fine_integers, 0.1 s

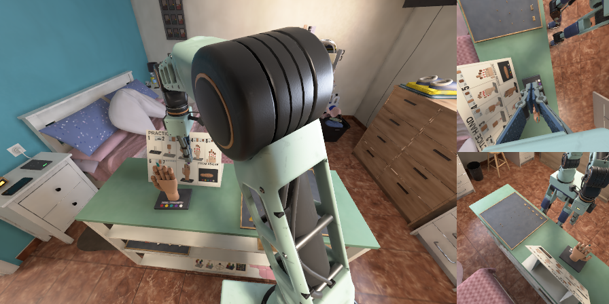R 427 325 1150, -1 0 -100, -100 -5 1, 1. Base. Camera 4 141 1543, 76 6 -65, 8 -100 0
42705,32541,115017,22708,-21615,-19,54,0,0,0

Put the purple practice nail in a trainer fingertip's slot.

43518,38354,115492,22805,-21514,-12,0,0,5,1
